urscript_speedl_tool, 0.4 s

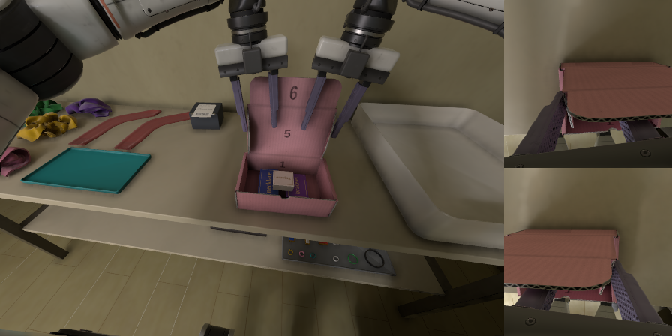R 162 212 367, -13 99 1, 95 13 -27, 61. L 18 210 385, 13 99 -1, 99 -13 4, 60. Base. Head 9 43. Camera 390, 0 68 73, 100 0 0

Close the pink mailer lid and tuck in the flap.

speedl(in_tool([0.022, 0.075, -0.045, -0.01, 0.00, -0.59]), a=5) # right
rq_move(135) # right
speedl(in_tool([0.023, -0.077, -0.043, 0.00, 0.00, 0.58]), a=5) # left
rq_move(136) # left
set_base([0.000, 0.000, 0.000])
set_head([0.00, 0.00])
